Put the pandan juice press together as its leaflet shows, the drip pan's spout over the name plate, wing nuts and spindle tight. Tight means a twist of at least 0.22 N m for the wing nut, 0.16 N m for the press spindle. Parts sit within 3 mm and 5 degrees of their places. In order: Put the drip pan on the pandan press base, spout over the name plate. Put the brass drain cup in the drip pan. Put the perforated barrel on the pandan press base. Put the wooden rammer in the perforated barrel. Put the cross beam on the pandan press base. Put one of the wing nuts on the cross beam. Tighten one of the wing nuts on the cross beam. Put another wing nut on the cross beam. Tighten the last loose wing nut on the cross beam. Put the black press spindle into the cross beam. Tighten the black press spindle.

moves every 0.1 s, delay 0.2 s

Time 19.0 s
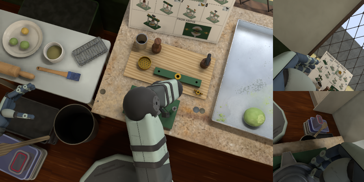C578 R505764292515599503404516477000t514536604i522544605m505544604r492536547e503657275 L421687283598495519519488402081t513510603i518411604m503411605r489410602e350662192

R511483493496518501500m500501500
R518476493494526502500t500497500i500503500m500502500
R523473495493531502500t500493500i500507500m500505499r500499502e523480493
R525474504493533503500t499489500i499511499m500506498r500499504
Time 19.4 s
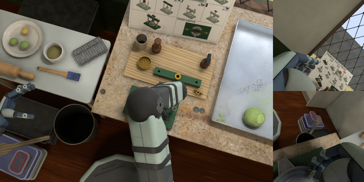C578 R507759290514599497401514494001t514535604i522546605m505550606r492536547e505653274 L421687283598495519519488402081t513510603i518411604m503411605r489410602e350662191

R524478515493534503500t499487500i498514499m499506496r500499505
R521484525493534504500t499487500i498513500m499506496r500499505
R517490533494534505500t499487501i499511501m498507497r500499504
R511495537495534506500t500487500i499510501m498509498r500499504
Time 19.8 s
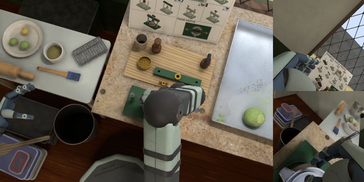C578 R516748295502598481410510543029t513521604i521560604m506566604r492535552e519644270 L421687283598495519519488402081t513510603i518411604m503411605r489410602e350662191

R506497537496534506500t500487501i500510501m500510501
R503499536497534506500t500488500i500511500m500508502
R501501535499534507500t500488500i500512500m501508502
R500503535500533507500t500491500
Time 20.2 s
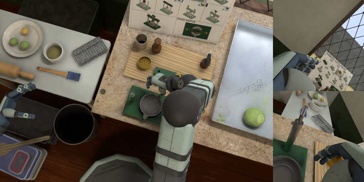C578 R519746310483596478440508580056t513507605i520573606m505576604r492534555e527645270 L422687283598495519519488402081t513510603i518411604m503411605r489410602e350662192

R499505535500533507500
R498506535501533508500
R498507534502534507500
R497508532503533507500
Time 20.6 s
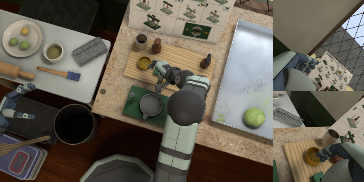C578 R518748326464593490483504598071t513498605i520581605m505581605r492534556e529648272 L421687283598495519519488402081t513510603i518411604m503411605r489410602e350662191

R495508529504530506500
R496507523503524504500
R497505515502516503500
R498502506502508502500
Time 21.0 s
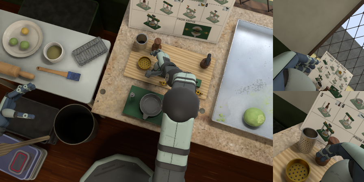C578 R517751338456589509522501598071t513497605i520581605m505581605r492534556e526650273 L421687283598495519519488402081t513510603i518411604m503411605r489410602e350662191

R500501501501503500500
hold
hold
R500499499
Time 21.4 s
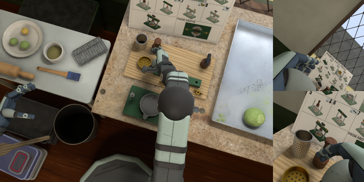C578 R516752341456588515532500595071t513497605i520581605m505581605r492534556e524652274 L421687283598495519519488402081t513510603i518411604m503411605r489410602e350662191

hold
R499502499
R497507500
R494513501
R492517501
R491520501
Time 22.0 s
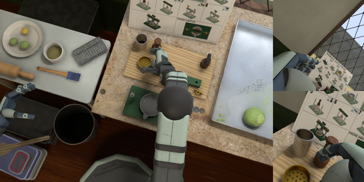C578 R515754341456588515532500595071t513497605i520581605m505581605r492534556e523654276 L421687283598495519519488402081t513510603i518411604m503411605r489410602e350662191

R491519501
R492516501
R495511500
R497506500
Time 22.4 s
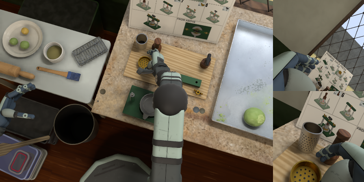C578 R512762342456588515532500595071t513497605i520581605m505581605r492534556e521660278 L421687283598495519519488402081t513510603i518411604m503411605r489410602e350662191

R499502499
R500500499
hold
hold
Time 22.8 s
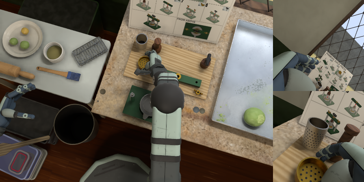C578 R510765343456588515532500595071t513497605i520581605m505581605r492534556e520663279 L421687283598495519519488402081t513510603i518411604m503411605r489410602e350662191

Rt500502500i500497500m500496500
Rt500503500i500495500m500495500
Rm500495500
Rt500503499i500495500m500495500
Rt500503499i500495500m500495500
Rt500503500i500495500m500495500
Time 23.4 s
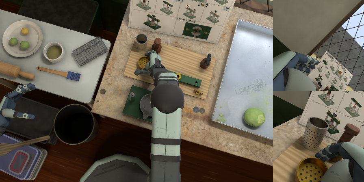C578 R510765343456588515532500595064t513500605i520577605m505577605r492534556e520663279 L421687283598495519519488402081t513510603i518411604m503411605r489410602e350662191

Rt500505500i500495500m500495500
R500499499500500501500t500506500i500495500m500500501
Rt500502500i500495500m500501500
Rt500504500i500498500m500498500
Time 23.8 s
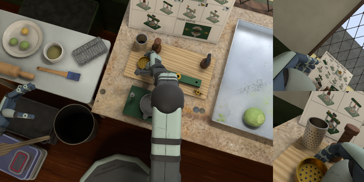C578 R510765343456588515532500595055t513504604i520571605m505572605r492534556e520663279 L421687283598495519519488402081t513510603i518411604m503411605r489410602e350662191

Rt501510500i499495500m500494499r500500498
Rt501518499i499492499m500491498
Rt501518499i499491499r500500497
Rt501519498i499490499m500490498
Rm500491499r500500498
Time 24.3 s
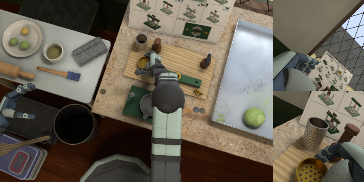C578 R510765343455588515532500595053t512505604i520570605m505571605r492534554e520663279 L421687283598495519519488402081t513510603i518411604m503411605r489410602e350662191

Rr500500498
Rr500500498
R501497498500502500500
R501494494500504500500r500500498
R501488487500508499500
R503482479500513499500
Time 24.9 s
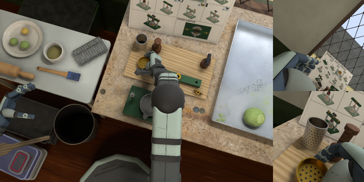C578 R510765342455588516534500594052t512506604i520570605m505571605r492534551e520661278 L421687283598495519519488402081t513510603i518411604m503411605r489410602e350662191

R503478473501516500500r500501498e486473488
R503479469501518500500
R504482467500519499500
R504484466500519499500
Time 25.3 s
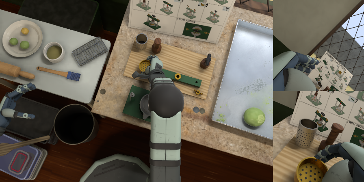C578 R511759335459588523548500587052t512506604i520570605m505571605r492534549e517653275 L421687283598495519519488402081t513510603i518411604m503411605r489410602e350662191

R505487465500519500500t502519498r500501499
R505489465500519500500
R505491465500519500500
R504493464500519499500
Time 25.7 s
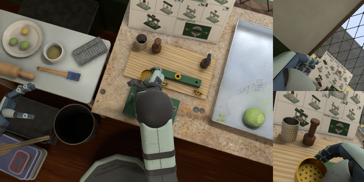C578 R513752320467588534573500569052t512506604i520570605m505571605r492535547e507644268 L421687283598495519519488402081t513510603i518411604m503411605r489410602e350662191

R504496464500520499500
R505499464500520500500
R506502464500519500500
R505505466500518500500
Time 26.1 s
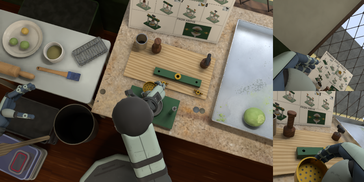C578 R514750307477588541587500549052t513506604i520570605m505571605r492536547e496643265 L421687283598495519519488402081t513510603i518411604m503411605r489410602e350662191

R504506471500516500500
R503505479500512500500e489509499
R502503488500507500500e498506502
R502501495
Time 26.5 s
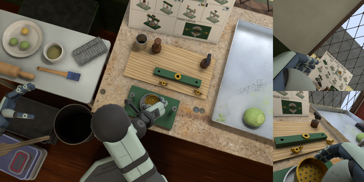C578 R516752294488588545597500526052t513506604i520570605m505571605r492536547e485647262 L421687283598495519519488402081t513510603i518411604m503411605r489410602e350662191

hold
hold
hold
hold
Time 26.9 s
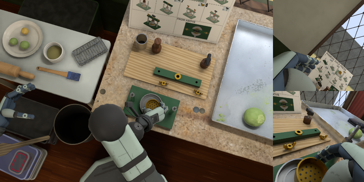C578 R517753291491588546598500520052t513506604i520570605m505571605r492536547e484648262 L421687283598495519519488402081t513510603i518411604m503411605r489410602e350662191

R501500499
R501501499
hold
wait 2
R501500500
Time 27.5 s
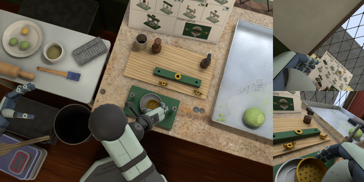C578 R517753291491588546598500520052t513506604i520570605m505571605r492536547e484648263 L421687283598495519519488402081t513510603i518411604m503411605r489410602e350662191

R500501501
R500502502
R499502502
R499503503499500501500
R499503503
R500503503
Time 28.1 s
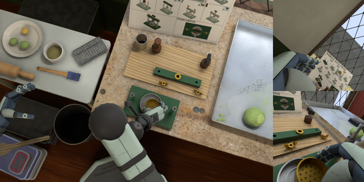C578 R516754292491588546598500520052t513506604i520570605m505571605r492536547e484649263 L421687283598495519519488402081t513510603i518411604m503411605r489410602e350662191

R500504502
R500504502499500501500
R500504502
R500504502
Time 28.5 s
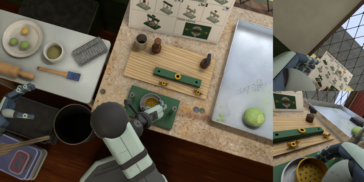C578 R516755293490589545598501520052t513506604i520570605m505571605r492536547e485650264 L421687283598495519519488402081t513510603i518411604m503411605r489410602e350662191

R500505501
R500504500
R501504499
R501504499
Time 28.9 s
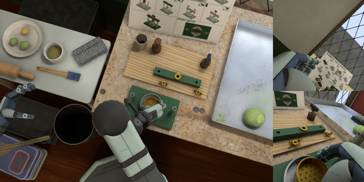C578 R515758295490589544598502520052t513506604i520570605m505571605r492536547e485652266 L421687283598495519519488402081t513510603i518411604m503411605r489410602e350662191

R501503499
R501502500
R501503499
R501503499
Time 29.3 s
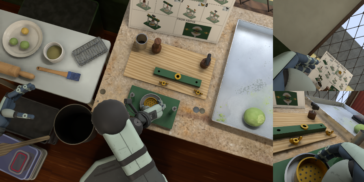C578 R515760294490589544598501520052t513506604i520570605m505571605r492536547e485654266 L421687283598495519519488402081t513510603i518411604m503411605r489410602e350662191

R500503499
R500503500
R501502499
R501499499
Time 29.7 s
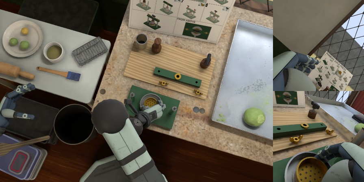C578 R515761294490589544598501520052t513506604i520570605m505571605r492536547e484655267 L421687283598495519519488402081t513510603i518411604m503411605r489410602e350662191

hold
hold
hold
hold
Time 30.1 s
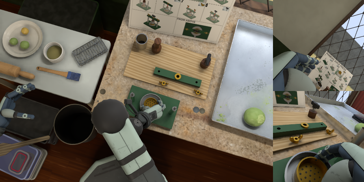C578 R515761294490589544598502520052t513506604i520570605m505571605r492536547e484655267 L421687283598495519519488402081t513510603i518411604m503411605r489410602e350662192

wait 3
R501500499
R502500498
R502499497
R503499497499500500500
R502500497
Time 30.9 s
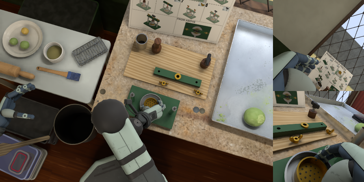C578 R516761294490589544598502520052t513506604i520570605m505571605r492536547e484655267 L421687283598495519519488402081t513510603i518411604m503411605r489410602e350662191

R502501498
R501502498t500518498
R501502499
hold
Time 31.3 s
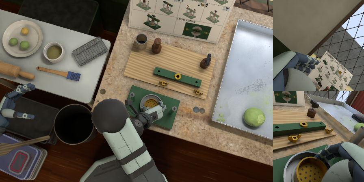C578 R516761293490589543598502520052t513506604i520570605m505571605r492536547e484656267 L421687283598495519519488402081t513510603i518411604m503411605r489410602e350662191

R501502499
hold
R501499499
R501499500
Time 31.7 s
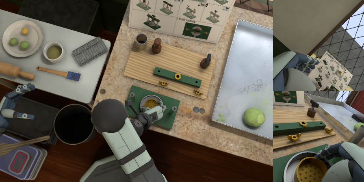C578 R516762293490589544598501520052t513506604i520570605m506571605r492536547e484656267 L421687283598495519519488402081t513510603i518411604m503411605r489410602e350662191

hold
hold
hold
hold
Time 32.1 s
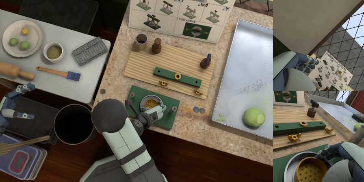C578 R516762293490589544598501520052t512506604i520570605m505571605r492536547e484656267 L421687283598495519519488402081t513510603i518411604m503411605r489410602e350662191

R501499499t501516499i499492499m500492498
Rt500507500i500497500m500497500
Rt500499500i500501500m500501500
hold
R501497499t500499500i500501500m500501500
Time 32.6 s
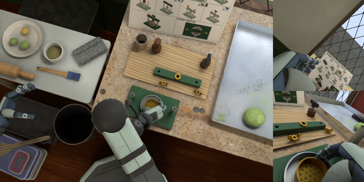C578 R516761293490589544598502520054t512505604i520571605m505571605r492536547e484656267 L421687283598495519519488402081t513510603i518411604m503411605r489410602e350662191

R501495499i500501500m500501500
R501491499t500498500i500502500m500502500
R501488498t501495500i500506500m500505500r500499502
R500486493t501497500r500499504
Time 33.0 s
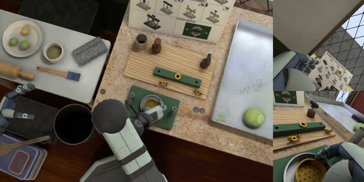C578 R516760293490589544598502520057t512503604i520572605m505573605r492536547e485655267 L421687283598495519519488402081t513510603i518411604m503411605r489410602e350662191

R500487489500501500500r500498506
R499491484501503500500r500498505e499494496
R498496482501506500500r500499504e501500501
R498499483501511500500r500500503e498503500
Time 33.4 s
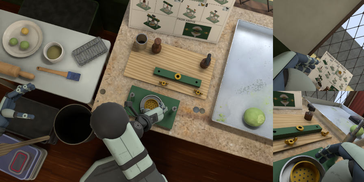C578 R516755289490589544598502518065t513500604i520578605m505577605r492534552e485649263 L421687283598495519519488402081t513510603i518411604m503411605r489410602e350662191

R499502485501515499500e494504499
R498504488501518499500
R498505490501519499500
R499507492501516500500
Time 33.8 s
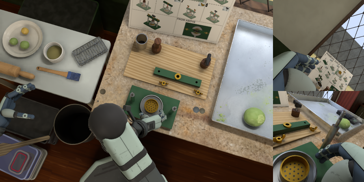C578 R515755283500589546600501498065t513500604i520578605m505577605r492534555e483650263 L421687283598495519519488402081t513510603i518411604m503411605r489410602e350662192

R500510494501513500500
R500511497501508500500
R500511498e502514509
R501510499e505514510
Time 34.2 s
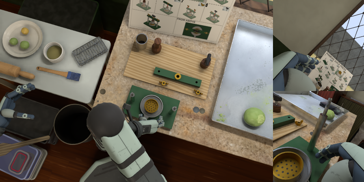C578 R514759281509588546598501479065t513500604i520578605m505577605r492534555e482654265 L421687283598495519519488402081t513510603i518411604m503411605r489410602e350662191

R501509499500500500500e505512509
R501506499
R501504499
hold
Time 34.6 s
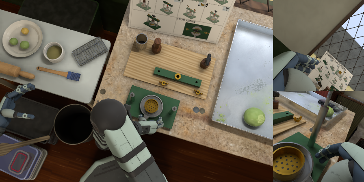C578 R514762281510588546598500478065t513500604i520578605m505577605r492534555e483658267 L421687283598495519519488402081t513510603i518411604m503411605r489410602e350662191

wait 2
R502500499
R503500497
R504500496
R505500496
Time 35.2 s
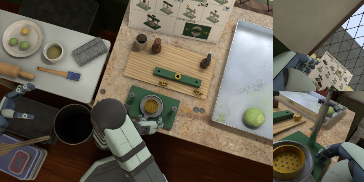C578 R514763281510588546598500479065t513500604i520578605m505577605r492534555e483660268 L421687283598495519519488402081t513510603i518411604m503411605r489410602e350662191

R506500496
R506499496
R505499496t499501500
R504500497
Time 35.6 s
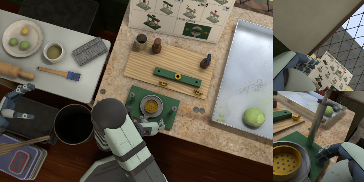C578 R516763279510588546598500479065t513500604i520578605m505577605r492534555e483660268 L421687283598495519519488402081t513510603i518411604m503411605r489410602e350662191

R503500498t499502501
hold
Rt500503501
R501500499
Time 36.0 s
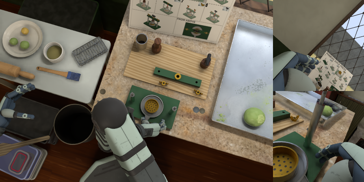C578 R517763278510588546598500479066t513499604i520578605m505577605r492534555e484660268 L421687283598495519519488402081t513510603i518411604m503411605r489410602e350662191

hold
R502500499
R503500498
R504500498t499503500
R504500498
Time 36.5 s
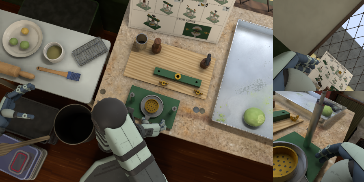C578 R517763278510588546598500479065t513500605i520578605m505577605r492534555e484660269 L421687283598495519519488402081t513510603i518411604m503411605r489410602e350662191

R504500498t499503499
hold
hold
R502500499t500502500
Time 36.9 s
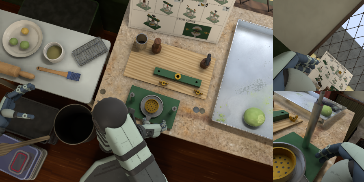C578 R518763278510588546598500479064t512501604i520578605m505577605r492534555e484660269 L421687283598495519519488402081t513510603i518411604m503411605r489410602e350662191

hold
hold
hold
Rt501501501
